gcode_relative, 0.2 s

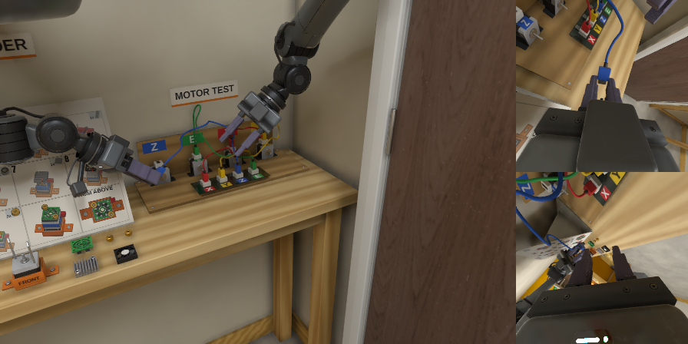R 357 -256 158, -37 63 -68, -15 -77 -63, 38. L 260 -92 112, 44 -63 -64, -56 -75 35, 19. Base. Camera -428 -457 479, 88 16 -44, 16 -99 -2

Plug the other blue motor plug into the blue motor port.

T1 G91 G1 X-20.9 Y19.3 Z4.3 A4.2 B-4.9 C4.8 S37.8
T2 G91 G1 X0.0 Y0.0 Z0.0 A0.0 B0.0 C0.0 S0.0
